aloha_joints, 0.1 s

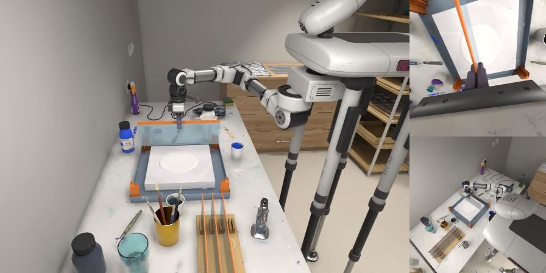R joints 70 100 -79 106 -77 97 -141, 695 -126 240, 0 1 -100, 1 100 1, 3. Torso joints 659. Base. Camera 675 951 797, -8 -87 -50, -100 8 1
[1.222, 1.745, -1.379, 1.856, -1.343, 1.697, -2.469, 0.02, 0.659, 0.000, 0.000, 0.000]

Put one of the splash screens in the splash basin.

[1.237, 1.743, -1.377, 1.845, -1.345, 1.702, -2.494, 0.00, 0.659, 0.000, 0.000, 0.000]
